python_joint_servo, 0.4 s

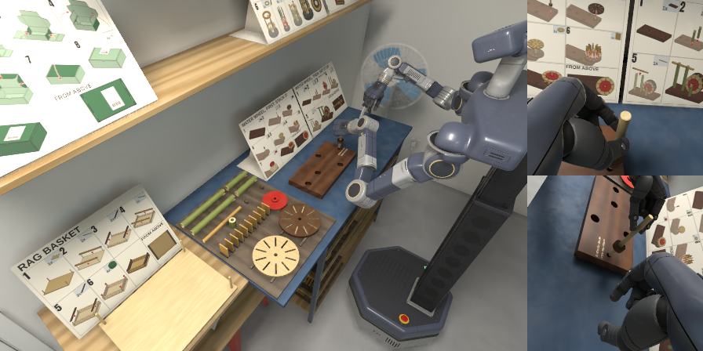R joints 63 68 -61 80 95 -97 -61, 478 -307 185, -1 0 -100, 25 97 -1, 16, tips 15 25 124, 15 68 125, 6 44 75, -10 40 66, -21 39 59. L joints 11 43 -63 96 10 -66 94, 538 -102 160, 18 -67 -72, -96 -26 0, 0, tips 15 -36 124, 16 -58 125, 7 -44 67, -10 -41 60, -22 -40 54. Torso joints 624. Base. Camera 66 1100 990, 47 -57 -67, -79 -61 -2
right.servo_j([1.091, 1.182, -1.056, 1.390, 1.658, -1.690, -1.064])
right.gripper.move(0.016)
right.move_thumb(0.015, 0.025, 0.124)
right.move_index(0.015, 0.068, 0.125)
right.move_middle(0.006, 0.044, 0.075)
right.move_ring(-0.010, 0.040, 0.066)
right.move_little(-0.021, 0.039, 0.059)
left.servo_j([0.192, 0.752, -1.097, 1.675, 0.177, -1.160, 1.634])
left.gripper.move(0.000)
left.move_thumb(0.015, -0.036, 0.124)
left.move_index(0.016, -0.058, 0.125)
left.move_middle(0.007, -0.044, 0.067)
left.move_ring(-0.010, -0.041, 0.060)
left.move_little(-0.022, -0.040, 0.054)
torso.move(0.624)
base.move(0.000, 0.000, 0.000)

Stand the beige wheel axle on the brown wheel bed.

right.move_thumb(0.015, 0.025, 0.125)
right.move_little(-0.021, 0.039, 0.060)
left.servo_j([0.206, 0.727, -1.106, 1.670, 0.163, -1.134, 1.626])
left.move_thumb(0.016, -0.042, 0.123)
left.move_index(0.017, -0.053, 0.124)
left.move_middle(0.006, -0.044, 0.067)
left.move_ring(-0.010, -0.041, 0.059)
left.move_little(-0.021, -0.040, 0.054)
